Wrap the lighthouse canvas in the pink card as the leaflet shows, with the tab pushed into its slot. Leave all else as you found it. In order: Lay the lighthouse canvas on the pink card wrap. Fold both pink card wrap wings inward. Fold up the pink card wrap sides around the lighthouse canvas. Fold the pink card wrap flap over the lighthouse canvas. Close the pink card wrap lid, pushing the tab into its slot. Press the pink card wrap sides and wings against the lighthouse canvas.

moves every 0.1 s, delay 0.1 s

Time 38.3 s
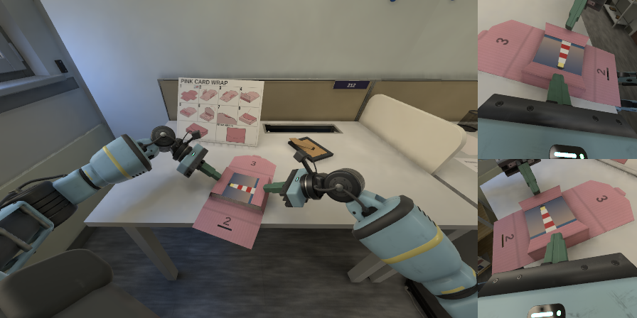C538 R523597337430557543552500585000e596581247 L484595349580557481477501403000e389574302

R500504501500490500500 L503503485499490500500
R500504501500490500500 L503503485500490500500
R500504501500490499500 L503503484500490500500
R500504501500490499500 L503503485499491500500
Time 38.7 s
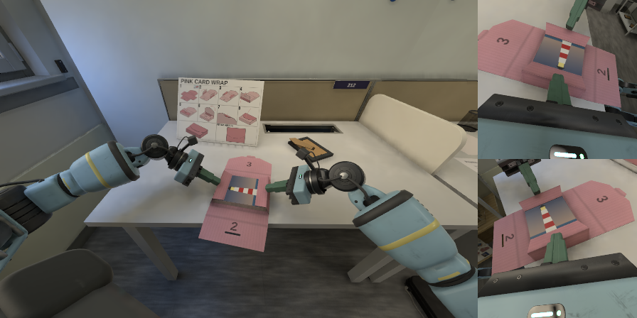C538 R524597337424557532539500592000e593580249 L484595343582558494492501400000e381571296

R499504500500491500500 L503502487499492500500
R499505500500493500500 L503502489499494500500
R499504500499495500500 L503502492500496499500
L503502496500498499500
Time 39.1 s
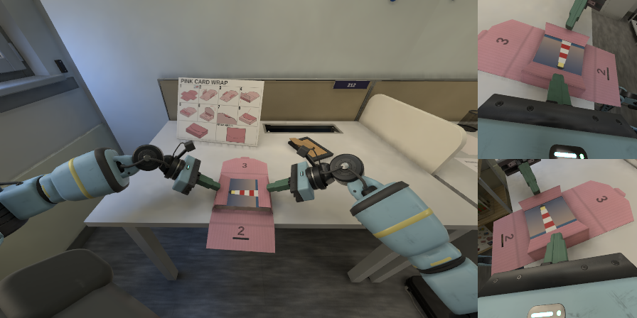C538 R525597337421557522527499596000e590578252 L484595338582558503504500400000e376567293

hold
L502502498499500500500
hold
hold
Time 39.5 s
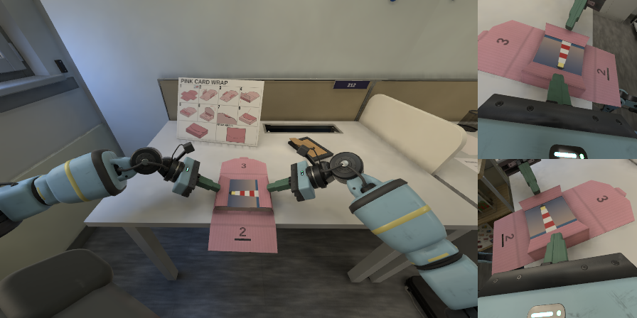C538 R525597337420557520524500597000e590577253 L484595337582557506506501400000e375566292

hold
R500503500500501500500 L500501500499501500500
R504502499 L497499501499502500500
R511500498500502500500 L493496503500503502500
R517498497 L490492505500503504500
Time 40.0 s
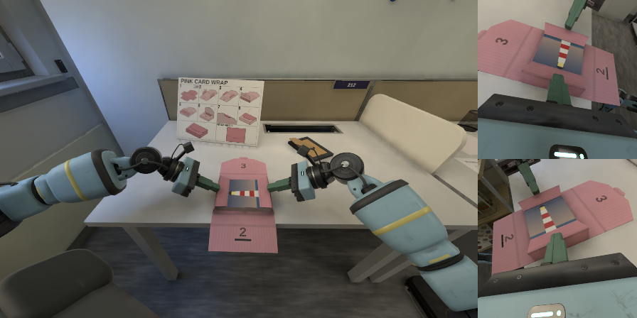C538 R525597337420557521525500597000e590577253 L484595337582557504505500400000e375566292

R521498496 L492489506500503505500
R521497494501500499510 L495489508500504506500
R518498484503499499508 L501490508500503506500
R512499472505497500511 L507492507
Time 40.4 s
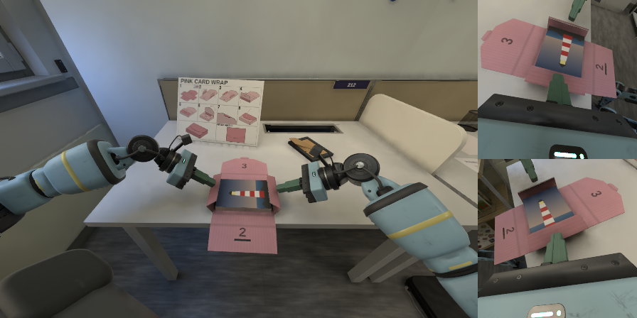C538 R533596335421557522527499596000e595577249 L480591339578563500500500400000e376565294

R507500463507496500500 L512494506500501502500
R504500460508496500519 L515496507
R502503459508497500500 L516499508500500500500
R501507459509498500508 L516502509e514505510
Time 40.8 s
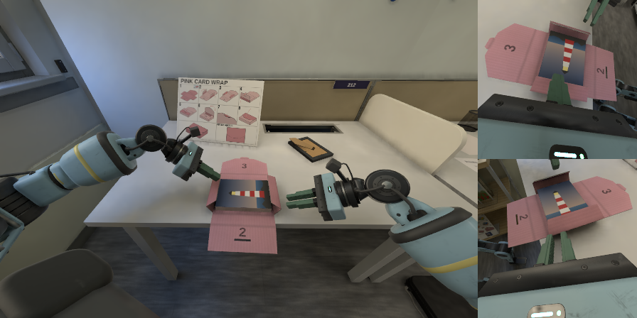C538 R537595321421556524522489597019e605582237 L485588342575566498498500400000e382567299

R499510461511499500500 L517505510
R497513462512499500508 L517508510
R495518465512499500500 L513510508
R494522468512500500505 L509509506
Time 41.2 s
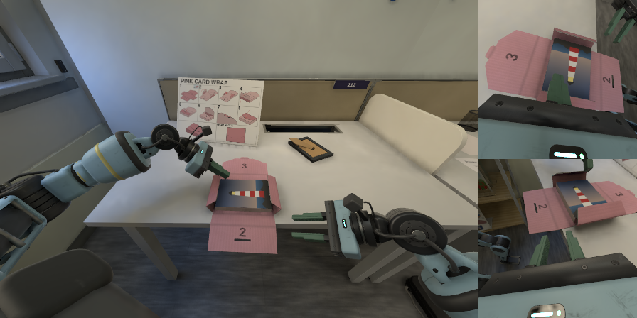C538 R537600304420552531520474594035e613589219 L492590346575566498498500400000e389570303

R492526472511500500500 L505508503
R489529476511500500500e499513469 L502507501
R483529483509500500500 L499508500
R477526490505500500500 L499508500
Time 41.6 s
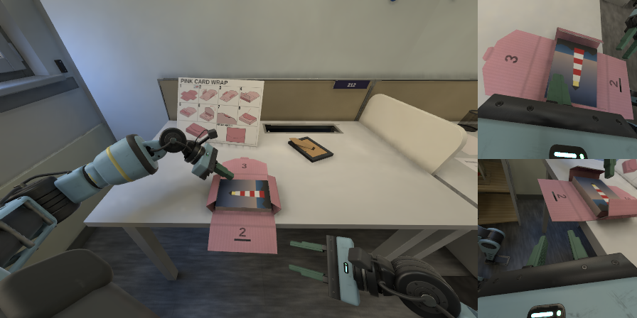C538 R533610291421546540520458589040e614595203 L494593348576566499498500400000e392572304

R471520496502500500500 L499508500
R468514500 L500508500
R467507502 L500508500
R469503502 L500507500
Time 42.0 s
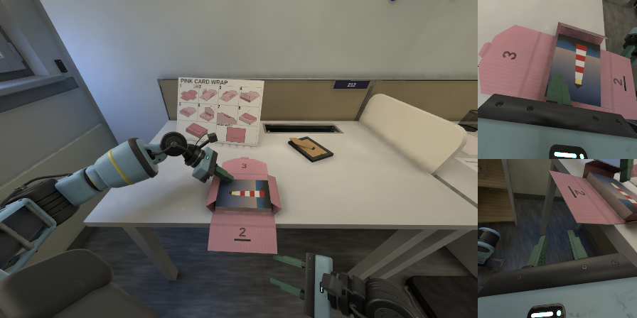C538 R521619289421544542520453586040e608602203 L494597348575566499498500400000e391574304

R476500502 L500506500
R484500502 L500507500
R493500501
R498500501 L499507499
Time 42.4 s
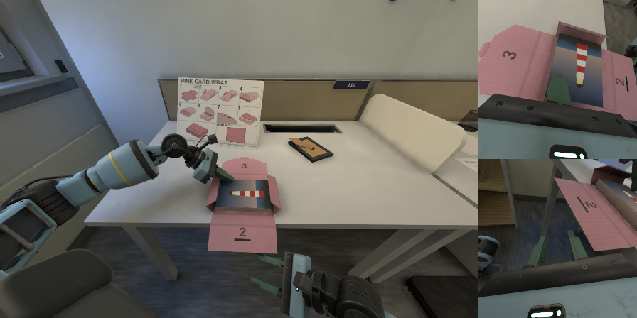C538 R511620290421544542520454586040e602606207 L495597349576565499498500400000e392574304

hold
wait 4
R500501501
hold
hold
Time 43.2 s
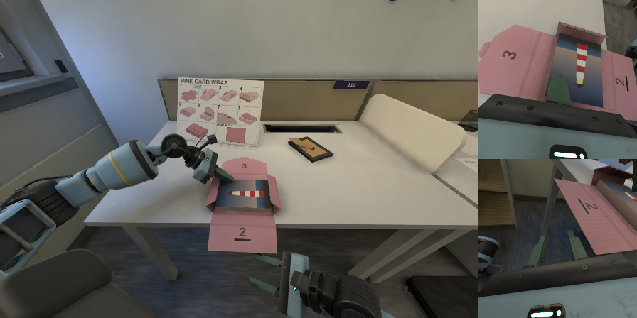C538 R510620290421544542520454586040e601606208 L494597348576564499498500400000e391574303

hold
R500495502 L500508499
R499490503 L500509499
R499483504
R499479504500499500500
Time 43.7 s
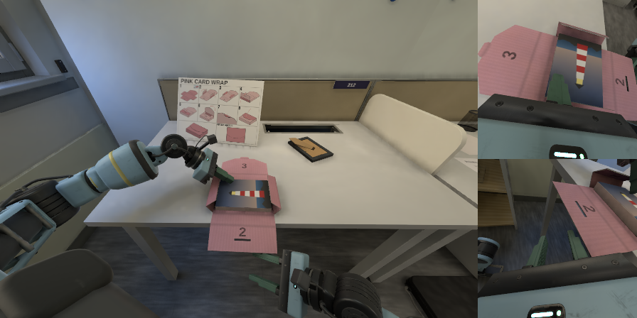C538 R510618291421544542520454586040e601606209 L495597349577564499498501400000e391574303

R500476506
R500477508
R500477509
R500478510500500500505
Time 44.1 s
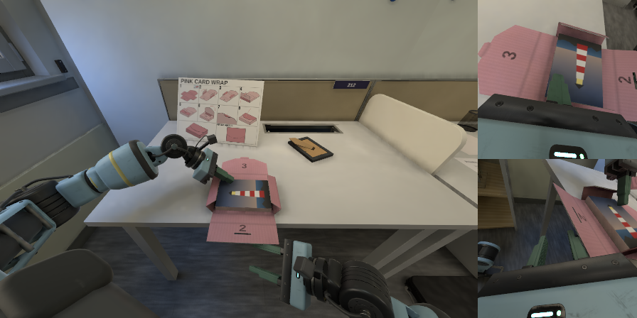C538 R510608293421544542519453586040e602604214 L495597349577564499498501400000e391574303

R500478512
R500479514500500500509
R499480515
R498481515500500500507
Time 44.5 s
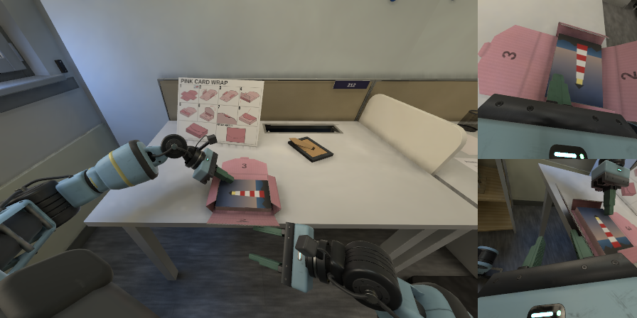C538 R510599298421544542520453586051e601600221 L495597349577564499498501400000e391574303

R497482516
R496484517500500500506
R495487517
R496492517500500500504
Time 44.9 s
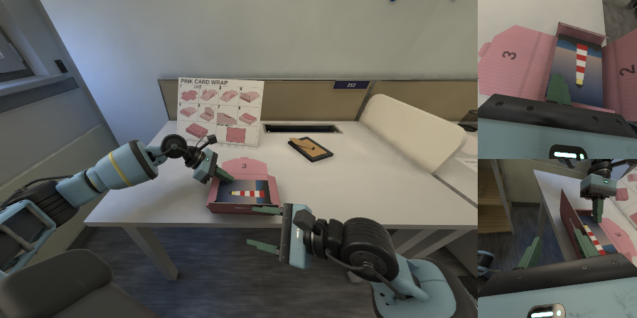C538 R509592303421544542520454586063e599597229 L495597349577564499498501400000e391574303

R496496518
R496499518500500500503
R497503518
R498506517
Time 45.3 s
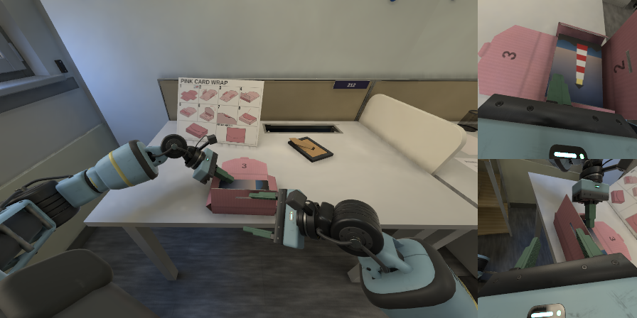C538 R507589311421544542519454587070e596595235 L495597349577564499498501400000e391574303

R499510516
R500513514
R502516511
R503518507499500500487
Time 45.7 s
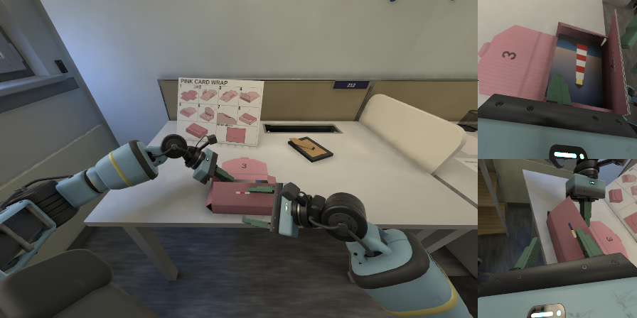C538 R507591318420544542519453586071e593595238 L494597349577564499498501400000e391574303

R504516505
R505512503499500500485
R505507503
R504504504499501499490
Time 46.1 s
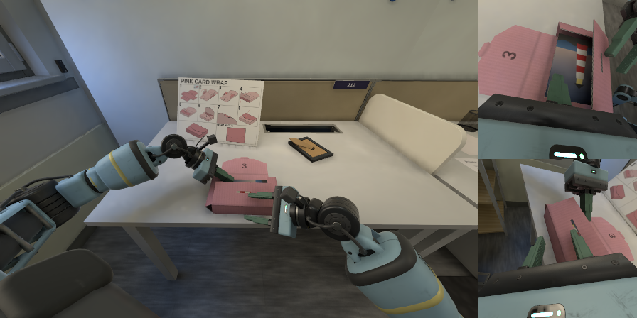C538 R508597320420543542519453586048e593596237 L495597349577564499498501400000e391574303

R503503505
R503503505499500499492
R502504505
R502505506499500500497 L500507500
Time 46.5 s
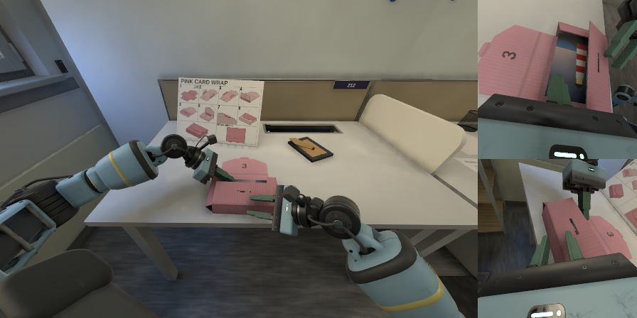C538 R509597321420543542520453586031e593596237 L495597349577564499498501400000e391574304

R502507505 L500504501
R502508504 L501500502499500502510
R501508502 L502495507500500501507
R501507501 L504489513500499500516
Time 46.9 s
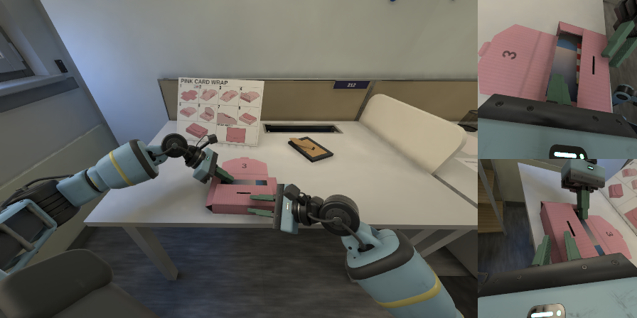C538 R510597323420543542520453586027e592596237 L495597349576565499498500400000e392574304

L508488523500498498500
L513492533500498497524
L517497539499497496500
L519501541499496496519
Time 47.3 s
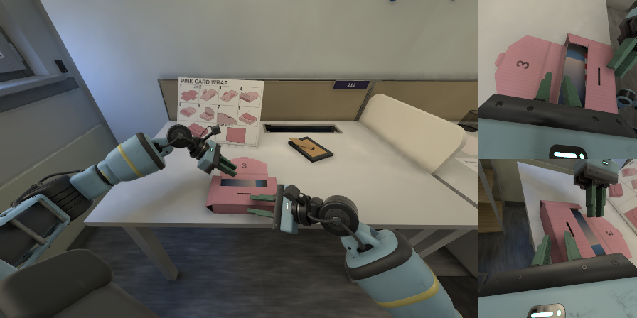C538 R510598323420543542520453586027e592596237 L498593358577563500500500400030e399574308

L519506541499496496500
L518509541499496496513
L516513541499497498500
L513515538499498499500
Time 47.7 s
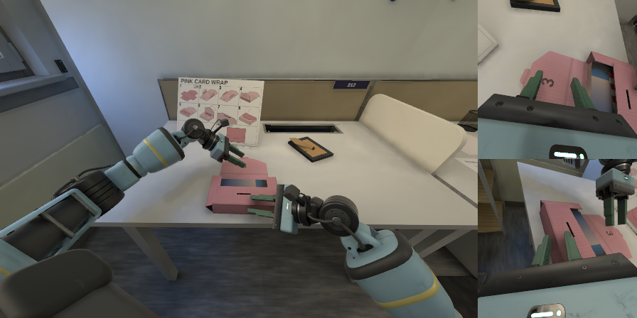C538 R510598323420542542520453586027e592596237 L506595375581558503505497400060e414575314

L509516526
L505516514
L501512506501499500500
L500508502
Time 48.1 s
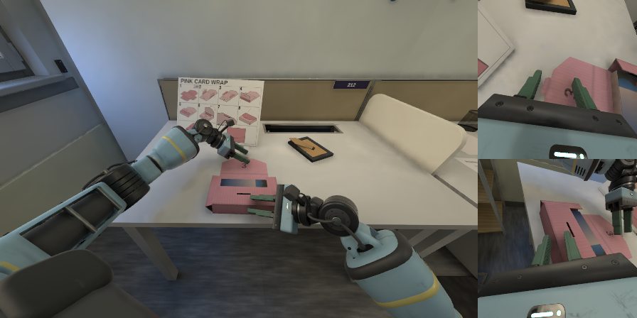C538 R510598323420542542520453586027e592596237 L510601386582558503506496400060e428574317

L500505500
hold
hold
L500504497
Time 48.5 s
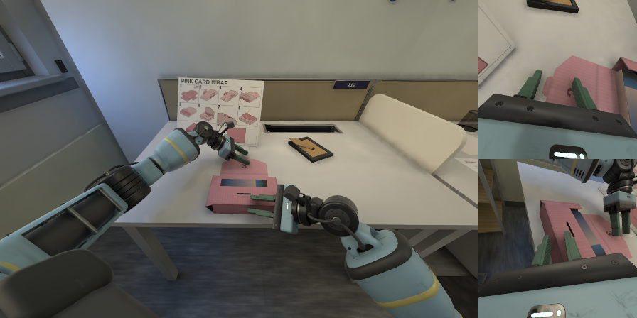C538 R510598323420542542520453586027e592596237 L510602387582557504507497400060e428575317

L500504494
L500503492
L500503491
L500503491
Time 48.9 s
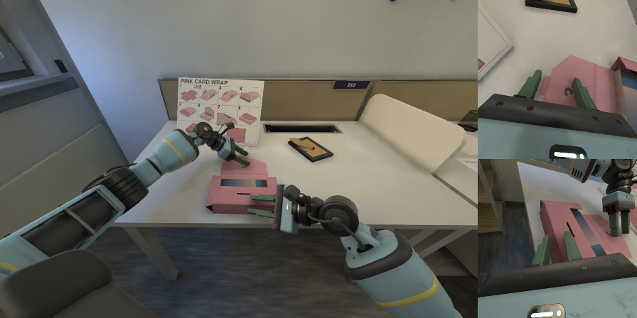C538 R510598323420542542520453586027e592596237 L510602385582557505507497400061e426576316

L500502492
hold
hold
hold
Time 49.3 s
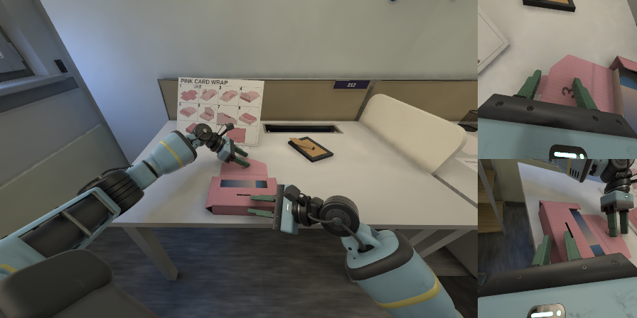C538 R510598322420542541519453586027e592596237 L510602383582557505508498400062e423577315

L501503494
L500503491
L500503490
R501505503 L501502490
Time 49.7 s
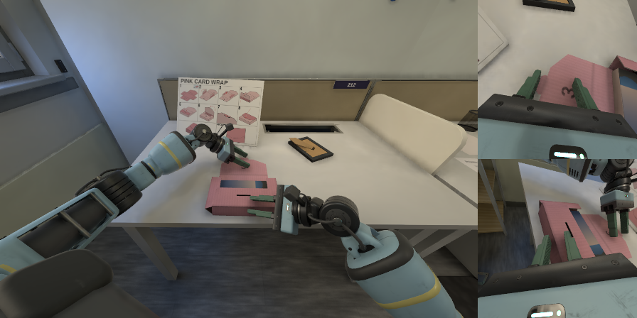C538 R510598322419543541519453586027e592596237 L509602382582557506509498400063e422577315

L501500491501502500500
L502499491505502500500
L502499491507502500500
L500499495506501500500
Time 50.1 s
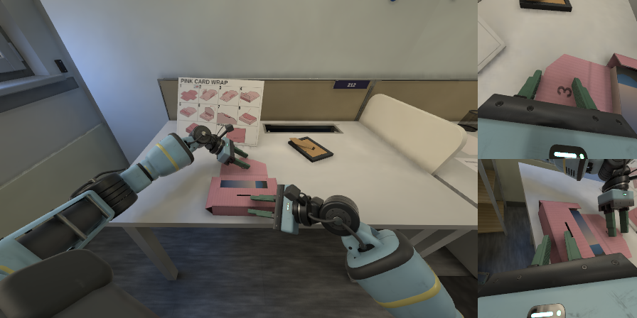C538 R510598322419543541519454586028e592596237 L510601380582557509508504400060e419578314

L499500495501500500500
L500501492495500500500
L500502494492500500500
L500503498493500500500
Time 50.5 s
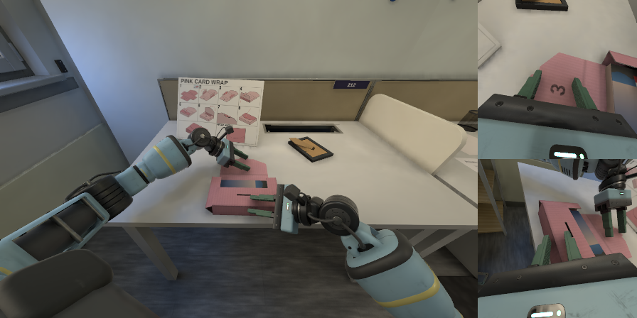C538 R510598323420543541519453586027e592596237 L510601377582557508507504400060e416579313

L500503499496500500500
hold
hold
L500501501
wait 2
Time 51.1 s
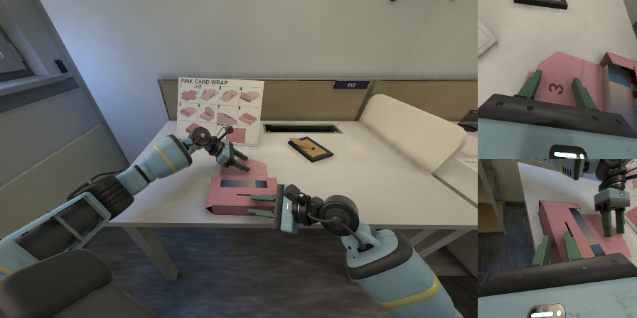C538 R510598323420543541520453586027e592596237 L509602377582557506508499400060e417579313

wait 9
L500502501
hold
L500502501
L500502501499500501500
hold
L501501500499500500515
L501498500499500500500
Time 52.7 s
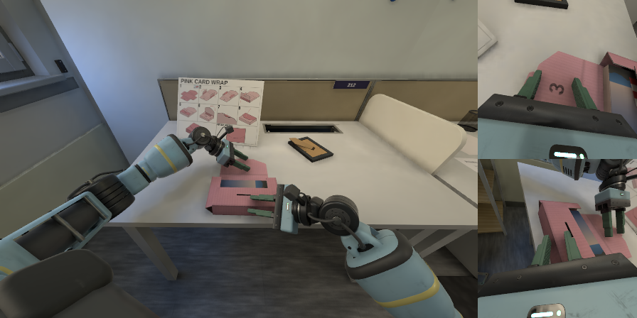C538 R510598323420543541520453586027e592596237 L509602377582557505508498400060e418579313

L501494501498500500500
L500493506498500500500
L500496511498500500500
L500499514
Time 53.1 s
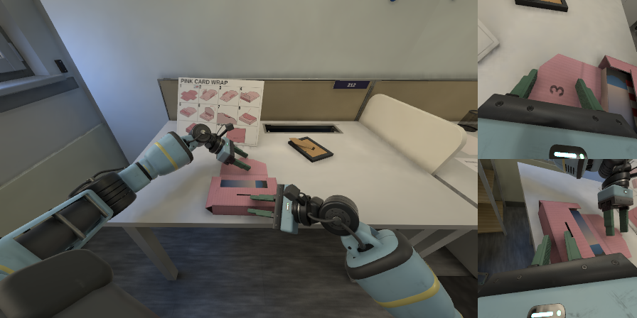C538 R510598323420543541520453586027e592596237 L510600378582557504508496400075e419577314

L501500515
L501502513
L500506509
L500509504
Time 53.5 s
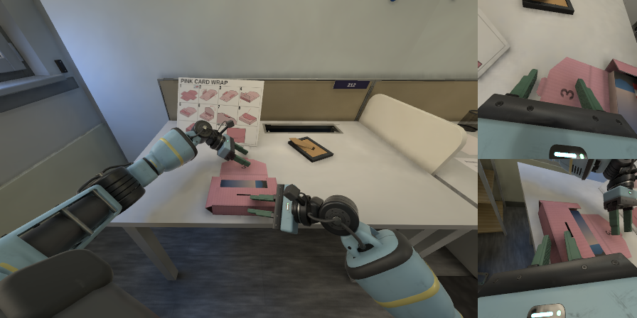C538 R510598323420543541520453586027e592596237 L510600384582557503507495400075e424575316

L499509499
L500507494
L500506491
L499506489
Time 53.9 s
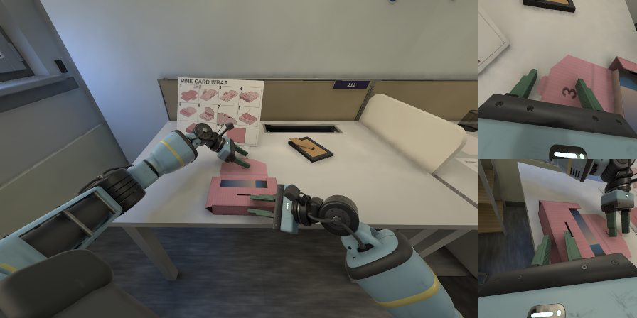C538 R510598323420543541520453586027e592596237 L510602383582557505508496400076e424576316

L499506489
L500506490
L500506490
hold
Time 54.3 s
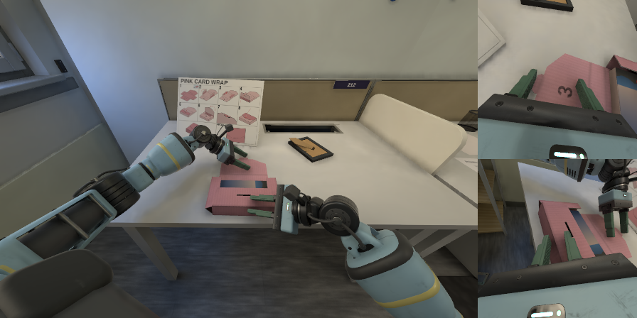C538 R510598322419543541519453586027e592596237 L509602381582556506509498400078e421578314

hold
hold
R501504503 L501505491496501501500
L500504490
R501503504 L500502490499501501500
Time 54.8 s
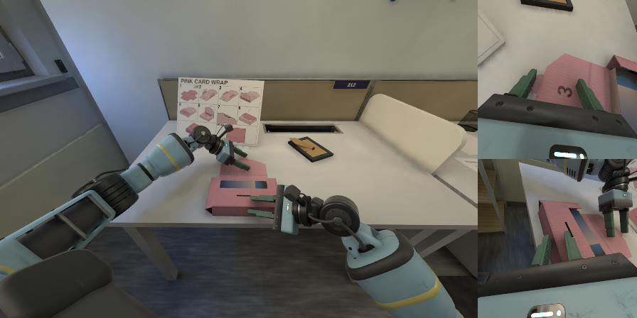C538 R510598322419543541519454587027e592596237 L509602380582557506510497400078e420578314

L502499491502501501500
L502498491505502501500
L502499490506502500500
R501504505501502499500 L502503489502502500500
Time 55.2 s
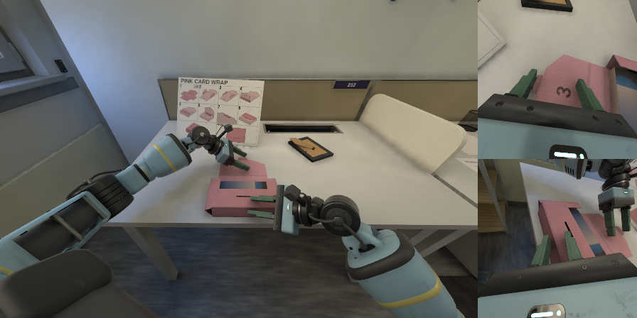C538 R510598322419543540519454587028e592596237 L509600379582557510510503401077e417578313

L501505490497501501500
L501504492494501501500
L500504495493500500500
L500503498495500500500
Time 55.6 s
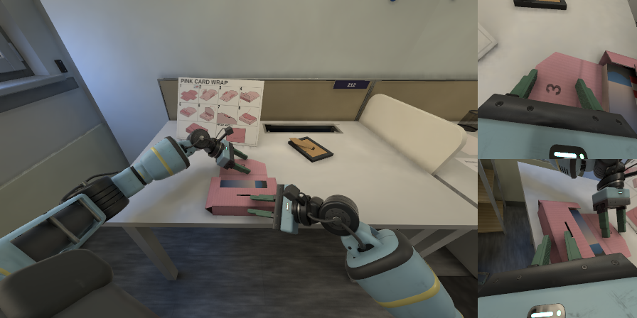C538 R510598323420543541519453586028e592596237 L509601375581557509509503400075e414579312

hold
hold
L500502500499500500500
hold
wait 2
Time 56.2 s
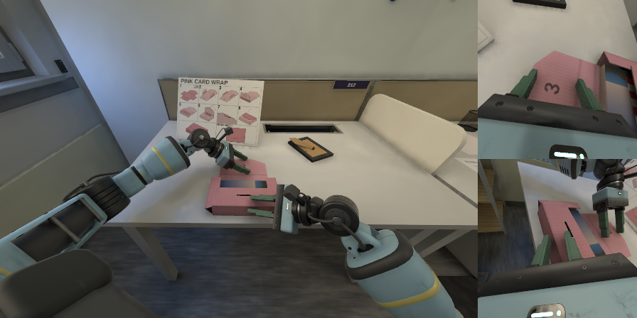C538 R510598323420543541520453586028e592596237 L509602375582557507509499400076e415579312

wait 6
L500500502500500500489
L499499504500500500475
L499496508500500501500
L499493512501500500478
L499493516501500500500
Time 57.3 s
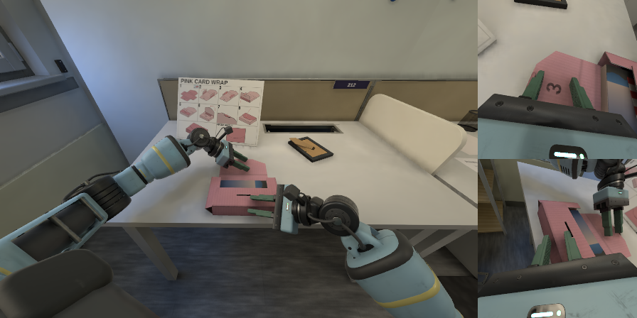C538 R510598323420543542520453586027e592596237 L509601376582557507509499400051e416579313

L499496519500500500486
L500496520
L500497519501500500489
L499498516
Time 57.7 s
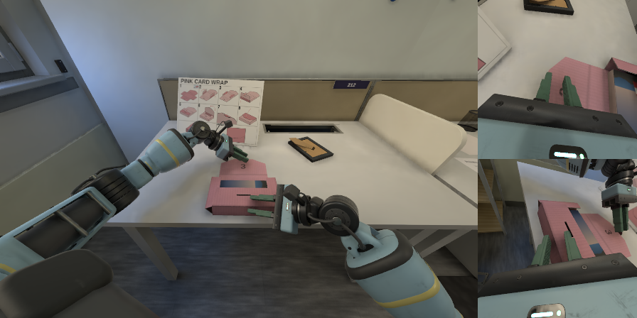C538 R510598323420543542520453586027e592596237 L509598383582557507509499400023e422575315

L499500514502501500488
L499502512502502501500
L500501511
L500504509501501500500
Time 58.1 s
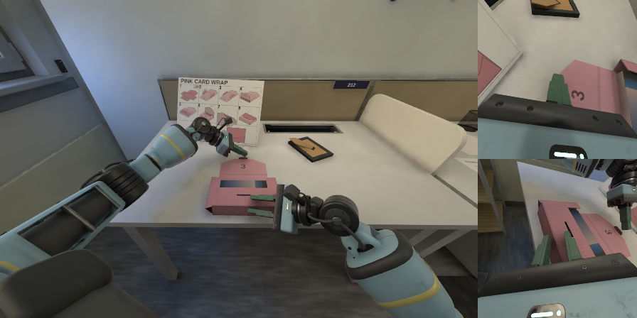C538 R510598323420543542520453586027e592596237 L508598390582557507507502400000e428572317

L499506506
L499509503501501500500
L500510500
L500508497
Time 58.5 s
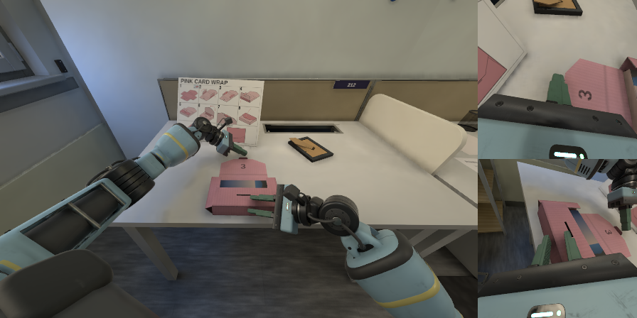C538 R510598323420543542520453586027e592596237 L508600392582557506505503400000e431571318

L500505495
L500502496
L500501497
L500501498
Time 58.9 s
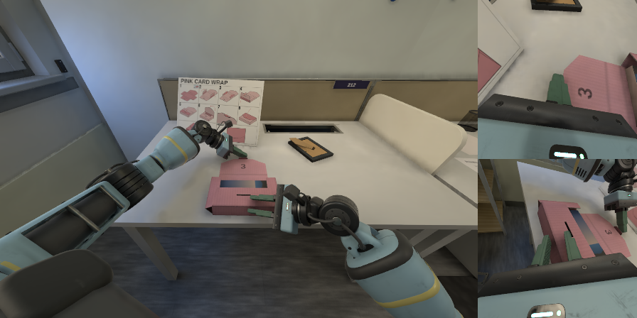C538 R510598323420543542520453586027e592596237 L508602391582557507505504400000e430573317

L500501498
L500501498499500500500
hold
hold
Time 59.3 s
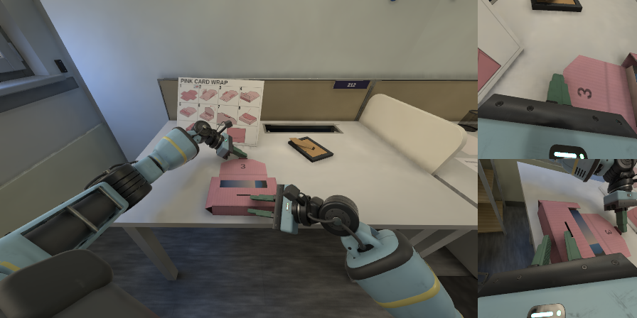C538 R510598323420543542520453586027e592596237 L508602390582557507506504400000e429574317

L501496499
L501491499499500500500
L501486498
L501484497
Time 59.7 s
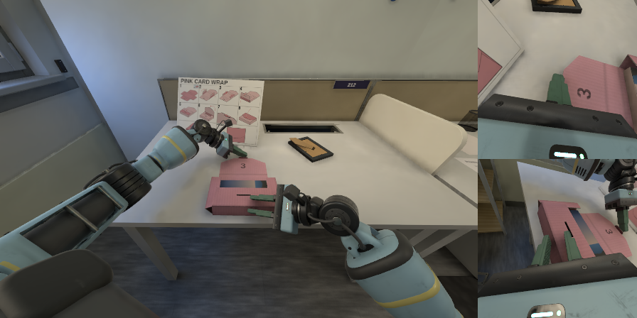C538 R510598323420543542520453586027e592596237 L508601390582557507506504400000e428573317

L501483496
L501482495
L501479493
L501477490
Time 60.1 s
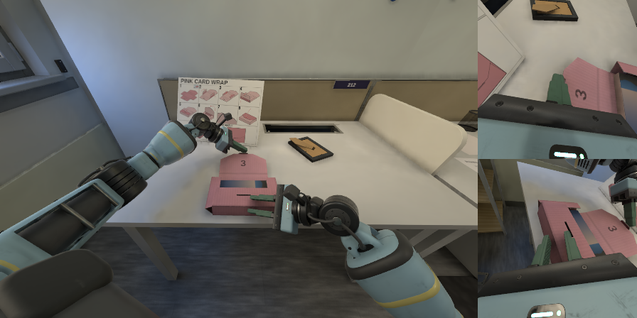C538 R510598323420543542520453586027e592596237 L508593389582557507507503400000e426571318

L501477488
L501478486
L501479484
L500481483
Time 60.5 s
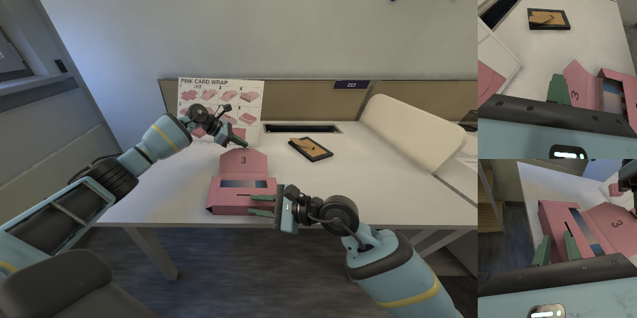C538 R510598323420543542520453586027e592596237 L508583384582557507506504400000e421569318

L500483482
L501486482
L501492490
L501500501
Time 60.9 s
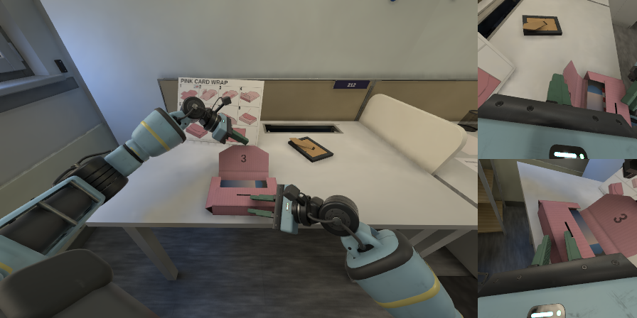C538 R510598323420543542520453586027e592596237 L508575377582557507506504400000e415568317

L501510515
L501519525
L500526528
L500529526
